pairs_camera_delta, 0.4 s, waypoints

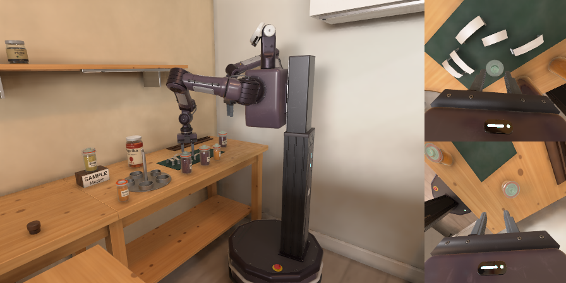R 117 -178 1713, 4 97 26, -32 -23 92, 38. L -138 72 1499, 4 97 25, 99 -7 12, 42. Base. Camera 494, -3 -97 -25

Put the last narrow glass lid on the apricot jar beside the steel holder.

R: position x=+0 y=+0 z=+0 | L: position x=+0 y=+24 z=+7 rotation rx=+0.1 ry=+0.0 rz=+0.1 | base forward=+0 left=+0 turn_left=+0.0
